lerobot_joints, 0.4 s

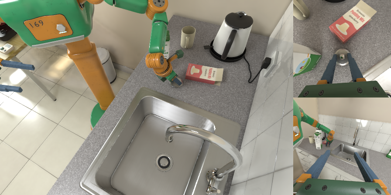R joints -13 41 25 132 -63 71 -52, 296 -93 1082, 28 94 -19, 96 -28 4, 80. L joints 28 72 -54 97 50 -90 -41, 260 436 839, -18 45 -88, 92 38 0, 34. Torso joints 829. Camera 731 247 1500, -53 5 -85, 21 97 -8
{"right_j1.pos": -13.4, "right_j2.pos": 41.4, "right_j3.pos": 25.1, "right_j4.pos": 131.7, "right_j5.pos": -63.1, "right_j6.pos": 71.2, "right_j7.pos": -52.5, "right_grip.pos": 100, "left_j1.pos": 28.5, "left_j2.pos": 72.4, "left_j3.pos": -54.4, "left_j4.pos": 96.8, "left_j5.pos": 50.3, "left_j6.pos": -89.5, "left_j7.pos": -40.9, "left_grip.pos": 43, "t1.pos": 829.4}

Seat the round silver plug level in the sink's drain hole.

{"right_j1.pos": -13.3, "right_j2.pos": 41.5, "right_j3.pos": 25.0, "right_j4.pos": 131.7, "right_j5.pos": -63.2, "right_j6.pos": 71.1, "right_j7.pos": -52.4, "right_grip.pos": 100, "left_j1.pos": 28.4, "left_j2.pos": 71.9, "left_j3.pos": -54.5, "left_j4.pos": 96.2, "left_j5.pos": 49.9, "left_j6.pos": -89.1, "left_j7.pos": -41.0, "left_grip.pos": 43, "t1.pos": 829.3}
